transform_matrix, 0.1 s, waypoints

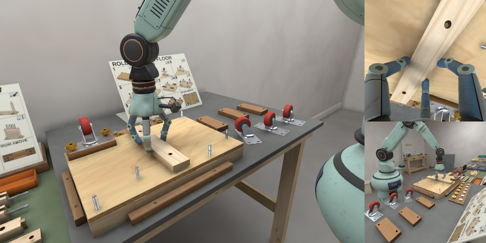R 412 305 76, 0 2 -100, 0 100 2, 59, tips 0 -43 146, 30 18 146, -30 18 146. Base. Camera -70 522 352, 76 -53 -39, -59 -81 -5
matrix: -1.000 0.001 0.001 0.412 0.001 1.000 0.024 0.305 -0.001 0.024 -1.000 0.076; gripper: 0.059; thumb: 0.000 -0.043 0.146; index: 0.030 0.018 0.146; middle: -0.030 0.018 0.146
base: 0.000 0.000 0.000

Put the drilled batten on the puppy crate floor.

matrix: -1.000 0.001 0.002 0.412 0.002 1.000 0.024 0.305 -0.002 0.024 -1.000 0.072; gripper: 0.044; thumb: 0.000 -0.030 0.144; index: 0.028 0.009 0.144; middle: -0.027 0.010 0.144
